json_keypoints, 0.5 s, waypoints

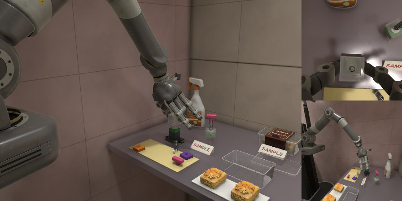R 759 -25 113, 39 -10 -91, -25 -97 0, 36, tips 0 -30 176, 30 108 170, 0 29 177, -30 105 172. Camera -133 -489 454, 81 53 -26, 54 -84 -2
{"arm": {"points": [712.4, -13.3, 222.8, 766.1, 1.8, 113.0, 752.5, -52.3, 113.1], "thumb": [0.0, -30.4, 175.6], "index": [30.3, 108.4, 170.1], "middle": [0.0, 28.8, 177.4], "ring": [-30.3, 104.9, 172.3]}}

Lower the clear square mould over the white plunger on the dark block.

{"arm": {"points": [712.5, -13.5, 211.4, 764.6, -5.4, 101.7, 754.5, -45.4, 101.7], "thumb": [0.0, -16.7, 171.6], "index": [30.3, 108.6, 170.2], "middle": [0.0, 8.9, 171.3], "ring": [-30.3, 109.0, 169.1]}}
